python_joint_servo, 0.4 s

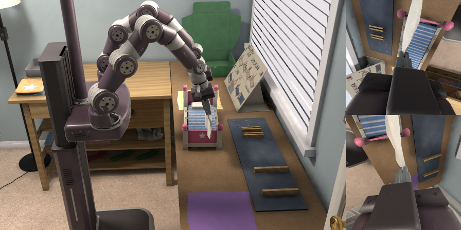R joints -18 35 -5 111 -15 25 -54, 498 -69 1024, 27 -3 -96, 96 -8 27, 2. L joints -11 23 21 94 -2 27 -83, 517 107 1021, 25 -3 -97, -96 8 -25, 2. Torso joints 757. Base. Camera 241 -1549 1876, 6 86 -50, 100 -8 -2
right.servo_j([-0.323, 0.610, -0.083, 1.942, -0.260, 0.436, -0.938])
right.gripper.move(0.002)
left.servo_j([-0.186, 0.409, 0.361, 1.636, -0.036, 0.479, -1.443])
left.gripper.move(0.002)
torso.move(0.757)
base.move(0.000, 0.000, 0.000)

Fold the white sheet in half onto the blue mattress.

right.servo_j([-0.436, 0.672, -0.094, 1.834, -0.293, 0.505, -0.797])
left.servo_j([-0.061, 0.409, 0.364, 1.634, 0.027, 0.468, -1.631])
left.gripper.move(0.001)
